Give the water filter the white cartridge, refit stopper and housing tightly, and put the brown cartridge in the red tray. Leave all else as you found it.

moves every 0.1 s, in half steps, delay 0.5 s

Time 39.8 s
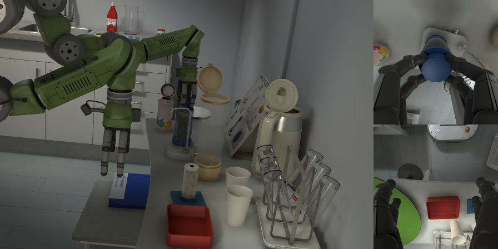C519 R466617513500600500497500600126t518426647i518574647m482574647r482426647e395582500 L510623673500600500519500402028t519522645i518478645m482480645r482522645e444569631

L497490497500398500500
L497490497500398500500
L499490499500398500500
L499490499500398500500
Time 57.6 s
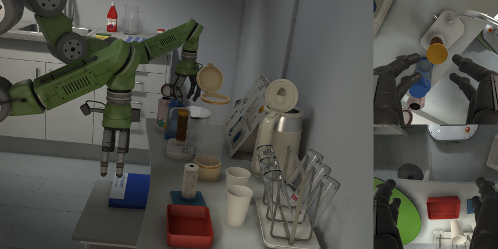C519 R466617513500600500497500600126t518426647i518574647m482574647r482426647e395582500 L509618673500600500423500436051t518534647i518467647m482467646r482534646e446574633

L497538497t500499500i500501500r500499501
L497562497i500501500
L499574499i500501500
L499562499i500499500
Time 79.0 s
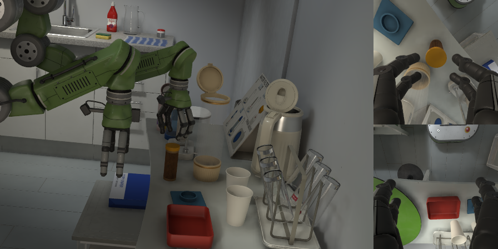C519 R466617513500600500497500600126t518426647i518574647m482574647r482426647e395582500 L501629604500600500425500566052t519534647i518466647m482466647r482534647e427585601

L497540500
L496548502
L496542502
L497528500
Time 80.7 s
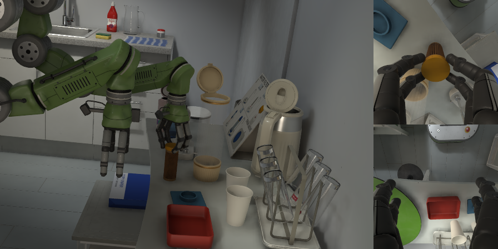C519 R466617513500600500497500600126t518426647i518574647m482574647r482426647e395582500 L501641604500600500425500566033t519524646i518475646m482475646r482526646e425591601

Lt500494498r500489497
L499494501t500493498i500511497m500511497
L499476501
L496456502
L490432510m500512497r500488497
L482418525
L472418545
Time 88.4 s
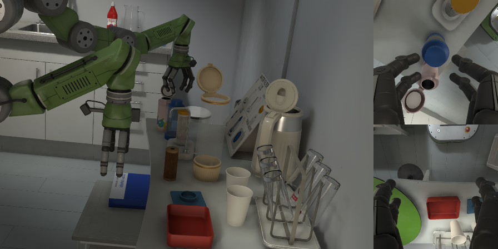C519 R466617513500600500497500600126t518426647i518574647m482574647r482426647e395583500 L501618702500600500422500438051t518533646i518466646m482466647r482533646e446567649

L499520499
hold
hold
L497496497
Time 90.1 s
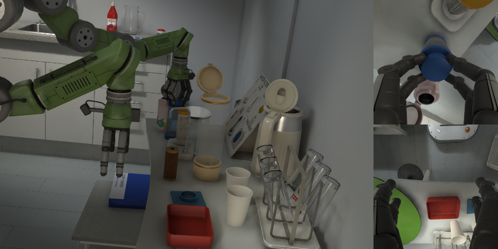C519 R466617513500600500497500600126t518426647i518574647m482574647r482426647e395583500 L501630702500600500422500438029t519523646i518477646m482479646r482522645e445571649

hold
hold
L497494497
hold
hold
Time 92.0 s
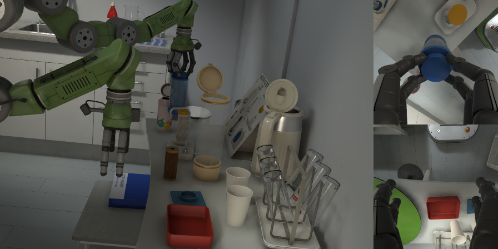C519 R466617513500600500497500600126t518426647i518574647m482574647r482426647e395583500 L503595697501600500433501426028t519522645i518478645m482480645r482521645e447556647

L511500444499492501500i501539480m501537480r501463481e500488470
L505518466499494501500i501539480m501537480r501463481e497500480
L502526483499494501500i501539480m501537480r501463481e498512490
L498520493i502539480m502537480r502463481e501512499
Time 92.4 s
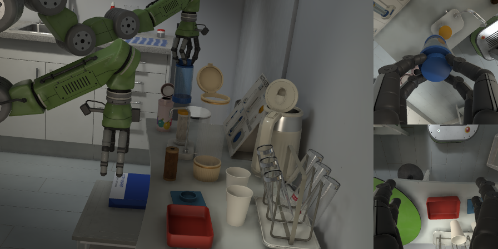C519 R466617513500600500497500600126t518426647i518574647m482574647r482426647e395582500 L507583681501600501442501419028t519522645i518478645m482480645r482521645e448549639

Li502539480m502537480r502463481e500504500
Li502539480m502537480r502463481
Li502539480m502537480r502463481
L498500496i502539480m502537480r502463481
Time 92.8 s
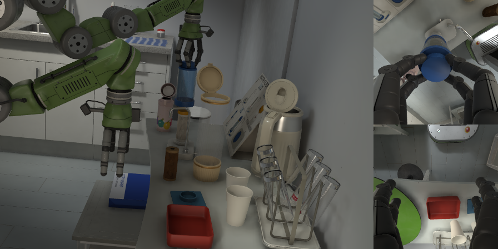C519 R466617513500600500497500600126t518426647i518574647m482574647r482426647e395582500 L509586674500600500446500416028t519522645i518478645m482480645r482521645e447549634

L500512497i502539480m502537480r502463481
L500530497i502539480m502537480r502463481
L499552499i502539480m502537480r502463481
L499566499i502539480m502537480r502463481e496550496
Re503498500 L497574497i502539480m502537480r502463481e493554496
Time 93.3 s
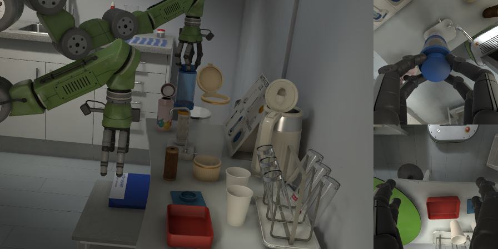C519 R466617513500600500497500600126t518426647i518574647m482574647r482426647e395582500 L509587673500600500447500415028t519522645i518478645m482480645r482521645e447550634

L497572497i502539479m502537480r502463480
L497572497i502539479m502537480r502463480
L497568497i502539479m502537480r502463480
L497552497i502539479m502537480r502463480
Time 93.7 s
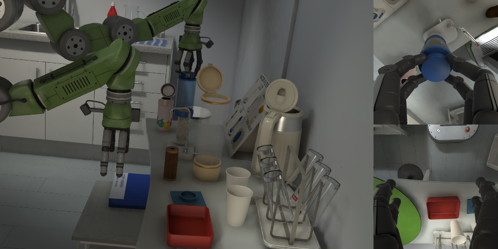C519 R466617513500600500497500600126t518426647i518574647m482574647r482426647e395583500 L509598673499600500447499415028t519522645i518478645m482480645r482521645e447558634

L499534499i502539479m502537480r502463480
L499526499i502539479m502537480r502463480
L497520497501500499500i502539479m502537480r502463480
L497510497t498472486i502539479m502537480r502463480
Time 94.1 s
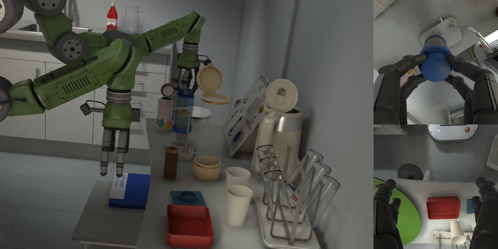C519 R466617513500600500497500600126t518426647i518574647m482574647r482426647e395582500 L509614673499600500447499415028t519522645i518478645m482480645r482521645e446570633

Li503539479m503537480r503463480
Lt498473487i503539479m503537480r503463481
Li503539479m503538480r503463481
Li503539479m503538480r503464481
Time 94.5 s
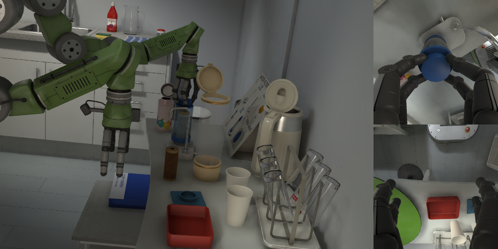C519 R466617513500600500497500600126t518426647i518574647m482574647r482426647e395582500 L509621673500600500447500415028t519522645i518478645m482480645r482521645e445574632

L496500499i503539480m503538480r503464481
Li503539480m503538480r503464481
Li503539479m503538480r503463481
Li503539479m503538480r503464481
Li503539479m503538480r503464481
Li503539479m503538480r503464481
L496502499500504500500i503539479m503538480r503464481
L496502499500528500500i503539479m503538480r503464481e500492500
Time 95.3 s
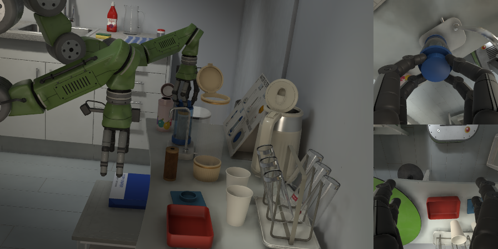C519 R466617513500600500497500600126t518426647i518574647m482574647r482426647e395582500 L509622673500600500447500415028t519522645i518478645m482479646r482521645e445574632

L496500499500556500500i503539479m503538480r503464481
L496502499500582500500i503539480m503538480r503464481
L496500499500600500500i503539479m503538480r503464481
L496500499500608500500i503539480m503538480r503464481
Re503502500 L496500499500612500500i503539480m503538480r503464481e497480497
L494500497501612499500i503539479m503538480r503464481
L494500497501610499500i503539479m503538480r503464481
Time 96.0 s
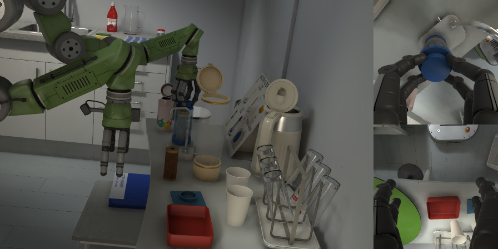C519 R466617513500600500497500600126t518426647i518574647m482574647r482426647e395582500 L509622673500600500425500434028t519522645i518478645m482479646r482521645e445572632

L496500499501610501500i503539479m503538480r503464481
L497500497501610501500i503539480m503538480r503464481
L497500497500610500500i503539479m503538480r503464481
L496500499500610500500i503539479m503538480r503464481
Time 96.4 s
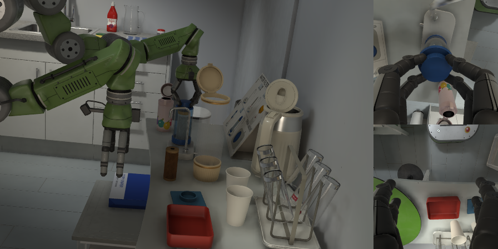C519 R466617513500600500497500600126t518426647i518574647m482574647r482426647e395582500 L509622673500600500400500509028t519522645i518478645m482479646r482521645e444569632

L494500497500610500500i503539479m503538480r503464481
L494500497500610500500i503539479m503538480r503464481e500496500
L496500499500612500500i503539479m503538480r503464481
L496500499500612500500i503539479m503538480r503464481e501500501
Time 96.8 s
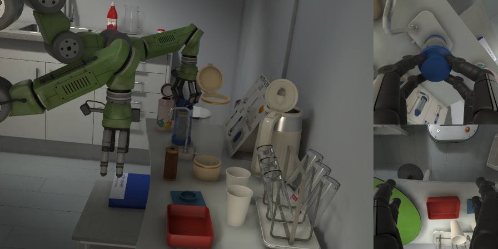C519 R466617513500600500497500600126t518426647i518574647m482574647r482426647e395582500 L510622673500600500438500579028t519522645i518478645m482479646r482521645e444566632

L496500499500610500500i503539479m503538480r503464481
L494500500500610500500i503539479m503538480r503464481e500504500
L494500500500610500500i503539479m503538480r503464481
L494500500500610500500i503539480m503538480r503464481e500502500
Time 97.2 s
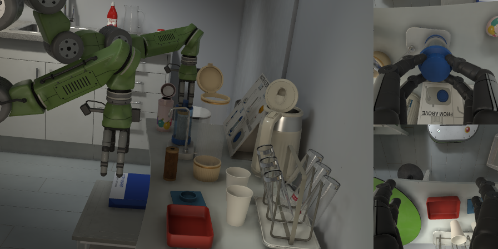C519 R466617513500600500497500600126t518426647i518574647m482574647r482426647e395582500 L509622673501600500516500599028t519522645i518478645m482479646r482521645e444564632

L494500500500610500500i503539480m503538480r503463481
L494500500500610500500i503539480m503538480r503463481
L496498499500610500500i503539480m504538480r504463481
L496498502500610500500i503539480m504538480r504463481
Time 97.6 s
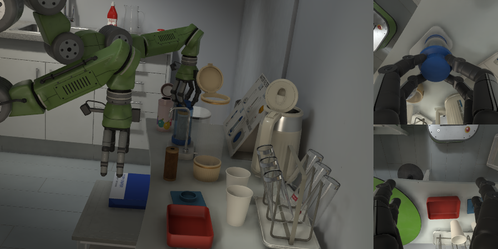C519 R466617513500600500497500600126t518426647i518574647m482574647r482426647e395583500 L510622673500600500583500555028t519522645i518478645m482479646r482521645e444564632

L496498502500610500500i504539479m504538480r504463481
L494498500501608499500i504539480m504537480r504463481
L496498499501592499500i504539480m504537480r504463481
L496498499500572500500t499479491i503531486m503529487r503471487
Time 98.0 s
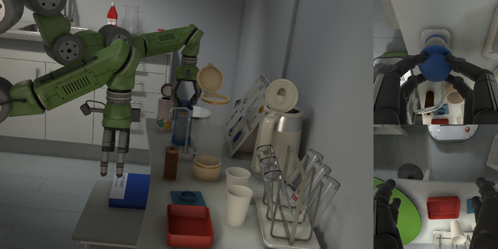C519 R466617513500600500497500600126t518426647i518574647m482574647r482426647e395583500 L509623673500600500597500477028t519522645i518478645m482479646r482521645e444562631

L497498500500542500500t500493498i501511497m501511497r501490497
Lt500501500i500500501m500500501r500500501
Lt500501500i500499500m500499500r500501500
L496500499t499501500i500499500m500498500r500501500
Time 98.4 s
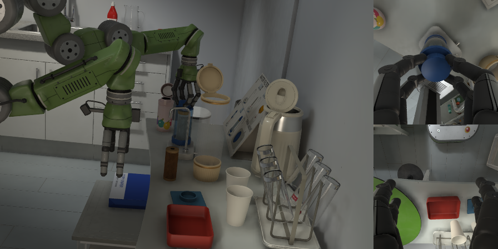C519 R466617513500600500497500600126t518426647i518574647m482574647r482426647e395583500 L509623673501600500551500414028t519522645i518478645m482479646r482521645e444559631

Lt499501499i500498499m500498499r500501499
Lt499504500i500495500m500493500r500505500
Lt500506500i500494500m500491500r500507500
Lt500506501r500507501
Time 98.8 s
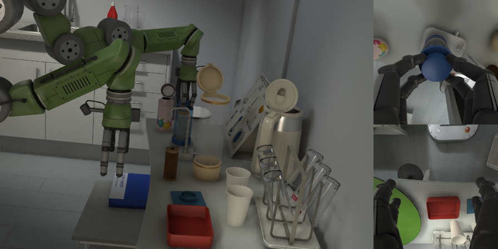C519 R466617513500600500497500600126t518426647i518574647m482574647r482426647e395583500 L509622673501600500528500404032t519525646i518476646m482478647r482523646e444558631

Lt500503501m500497501r500504501
L500498497500494500500t500500501r500501501
L500498497500466500500
L499498499500436500500i500500501
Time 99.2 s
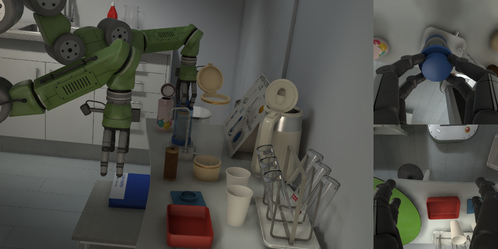C519 R466617513500600500497500600126t518426647i518574647m482574647r482426647e395583500 L509623673500600500528500404039t518528646i518473646m482474646r482526646e444558631

L499498499500412500500
L499496499500400500500
L497498497500394500500
L498498496500392500500
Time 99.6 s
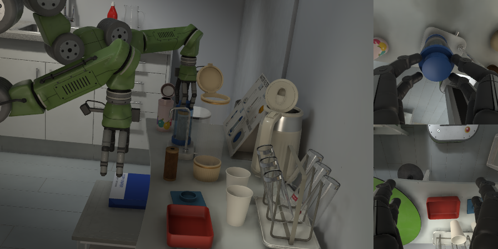C519 R466617513500600500497500600126t518426647i518574647m482574647r482426647e395583500 L509623673500600500533500405046t519532647i518469646m482469647r482531647e444558631

L500498497500394500500
L499498499500394500500
L499498499500394500500
L499498499500394500500
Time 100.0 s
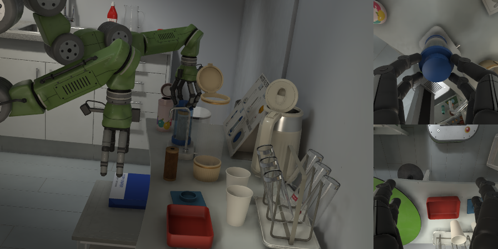C519 R466617513500600500497500600126t518426647i518574647m482574647r482426647e395583500 L509623673500600500585500447046t519531647i518469647m482469647r482531647e444562631

L500498497500392500500
L499498499500394500500
L497498497500394500500
L497498497500392500500
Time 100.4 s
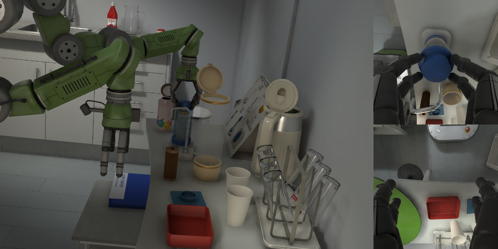C519 R466617513500600500497500600126t518426647i518574647m482574647r482426647e395583500 L509623673500600500597500524046t519531647i518469647m482469647r482531647e444567632

L500498497500392500500
L499498499500394500500
L499498499500394500500
L499498499500394500500
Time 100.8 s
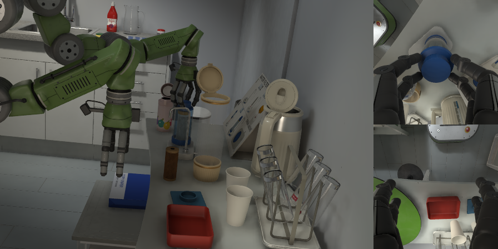C519 R466617513500600500497500600126t518426647i518574647m482574647r482426647e395583500 L509623673500600500550500587046t519531647i518469647m482469647r482531647e445571632

L500498497499394499500
L498498496499394499500
L499496499500394500500
L499498499500394500500
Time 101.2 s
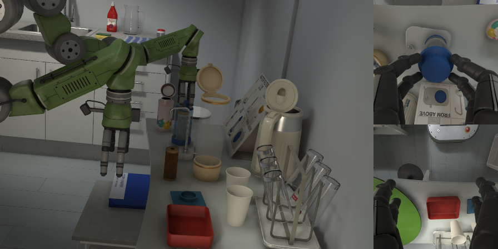C519 R466617513500600500497500600126t518426647i518574647m482574647r482426647e395583500 L509623673500600500471500596046t519531647i518469647m482469647r482531647e445575632

L497498497500394500500
L499498499500394500500
L499498499500392500500
L497498497500394500500
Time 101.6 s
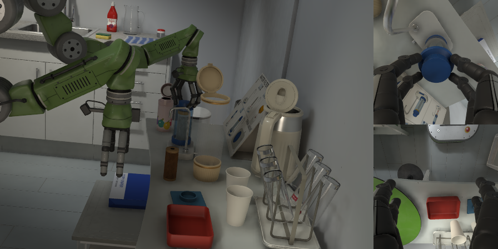C519 R466617513500600500497500600126t518426647i518574647m482574647r482426647e395583500 L510623673500600500411500546046t519531647i518469647m482469647r482531647e446578633

L497498497500404500500
L499498499500422500500
L500496497500454500500
L497498497500484500500
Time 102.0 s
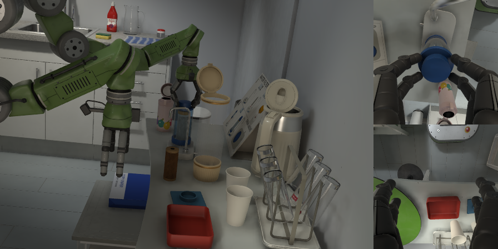C519 R466617513500600500497500600126t518426647i518574647m482574647r482426647e395583500 L510623673500600500405500468046t519531647i518469647m482469647r482531647e447581633

hold
Lt500497500i500503500m500504500r500497500
Lt500491500i500506500m500506500r500491500
Lt500492500m500501500r500490500
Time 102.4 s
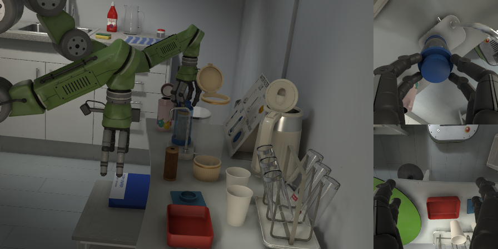C519 R466617513500600500497500600126t518426647i518574647m482574647r482426647e395583500 L510623673500600500444500417046t519531647i518469647m482469647r482531647e447582633

Lt500494500i500506500m500501499r500494500
Lt500496500i500506500r500494500
Lt500494498i500509497m500510497r500491497
Lt500484494i500525491m500525492r500476491
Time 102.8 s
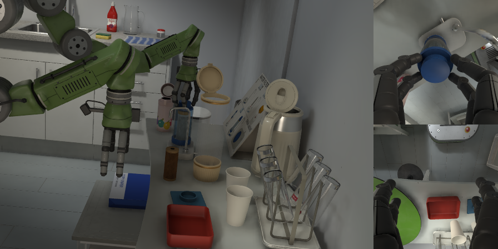C519 R466617513500600500497500600126t518426647i518574647m482574647r482426647e395583500 L510623673500600500447500415042t519529647i518471647m482470647r482530647e447582633

Lt500475488i500536482m500536485r500464482
Lt500478490i500533485m500531487r500467484
L499498499t499480491i500529487m500528489r500470486
Lt499482492i500528488m500526490r500472488
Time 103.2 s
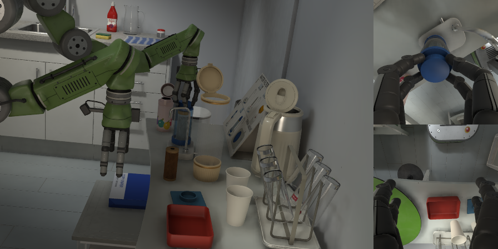C519 R466617513500600500497500600126t518426647i518574647m482574647r482426647e395583500 L510622673500600500447500415031t519522647i518475647m482471646r482524647e447582633

Li500527489m500525490
Lt499482493m500525491r500473489
Li500526490
hold
hold
L499500499t500483493i500525490m500524491r500474489
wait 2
L500500500501528499500
L499500499501558499500
L499500499500584500500
L500500500499600499500
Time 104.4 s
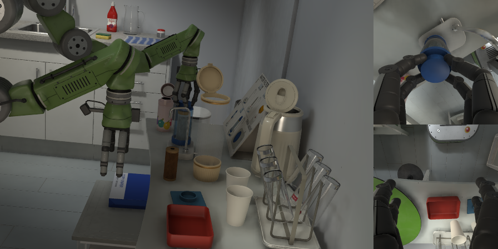C519 R466617513500600500497500600126t518426647i518574647m482574647r482426647e395583500 L510623673500600500447500415026t519520646i518478646m482476646r482522646e447582633

L500500500499608499500
L500500500500610500500
L501500499501610499500
L501500499501610499500
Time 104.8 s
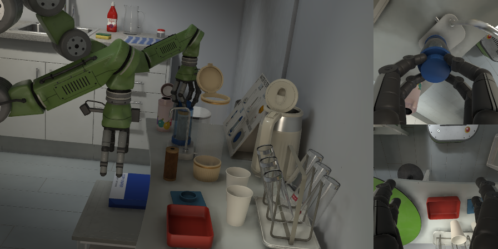C519 R466617513500600500497500600126t518426647i518574647m482574647r482426647e395583500 L510623673500600500419500441026t519520646i518478646m482476645r482522646e447581633

L501500499500612500500
L500500497499610499500
L500500497499610499500
L500500497500610500500
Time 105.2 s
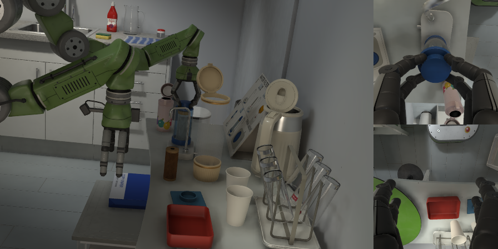C519 R466617513500600500497500600126t518426647i518574647m482574647r482426647e396583500 L510623673500600500402500518026t519520646i518478646m482477645r482522646e447579633

L500500497500610500500
L501500496499610499500
L501500496500610500500
L501500496500610500500
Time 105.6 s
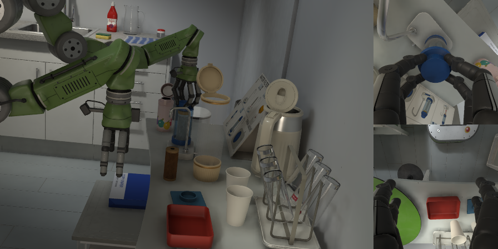C519 R466617513500600500497500600126t518426647i518574647m482574647r482426647e396583500 L510623673500600500447500585026t519520646i518478646m482477645r482522646e446577633

L500500494500610500500
L500500494500610500500
L500500494500610500500t499483493i501525490m501524491r501474490
L500500494500610500500
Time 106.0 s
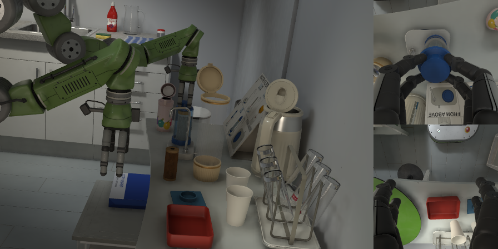C519 R466617513500600500497500600126t518426647i518574647m482574647r482426647e396583500 L510623673500600500526500597026t519520646i518478646m482477645r482522646e446574632

L500500494499610499500
L500500494500610500500
L498500496500610500500
L498500496500610500500
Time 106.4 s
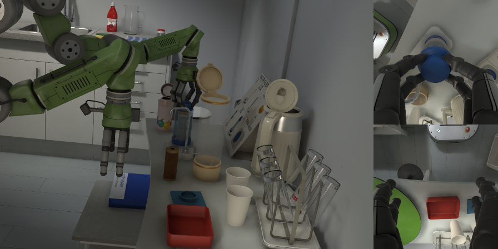C519 R466617513500600500497500600126t518426647i518574647m482574647r482426647e396583500 L510623674500600500588500547026t519520646i518478646m482476645r482522646e445570632

L498500496500610500500
L498500496500608500500e499494499
L498500496500592500500i501525490m501524491r501475490
L497500497500570500500t499487495i501519493m501518494r501481493
